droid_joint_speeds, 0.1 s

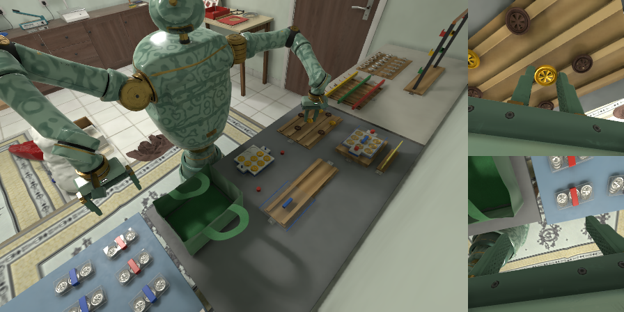R joints 21 132 -30 127 138 -67 30, 310 -455 215, 0 0 -100, 0 -100 0, 110. L joints 94 81 -104 110 107 -85 10, 405 432 52, 0 0 -100, -71 -71 0, 33. Torso joints 292. Base. Camera 811 -423 741, -53 44 -73, 68 73 -6

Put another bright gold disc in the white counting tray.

[-0.01, 0.00, 0.00, 0.00, -0.01, 0.01, 0.01, 0.00, -0.08, -0.25, 0.01, 0.57, -0.22, -0.05, 0.87, 0.74, 0.002, 0.000, 0.000, 0.00]
